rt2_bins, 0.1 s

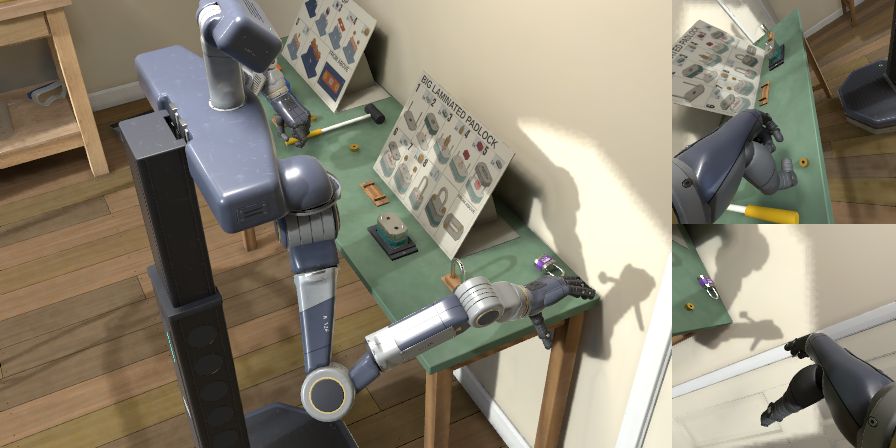R 496 -432 184, 50 -29 -82, 84 39 37, 96, tips 15 -12 123, 21 106 124, 4 106 125, -13 107 122, -28 104 102. L 330 520 62, 0 0 -100, -37 93 0, 15, tips 17 -26 106, 17 -68 108, 6 -43 75, -10 -40 66, -21 -39 59. Base. Camera -299 -1254 1346, 30 71 -64, 90 -42 -5

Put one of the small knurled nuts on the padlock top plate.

0 128 128 128 128 128 128 0 128 128 128 128 128 128 128 128 128 128 128 128 128 128 128 128 128 123 128 128 128 215 128 128 128 128 128 128 128 128 128 128 128 128 128 128 128 128 128 128
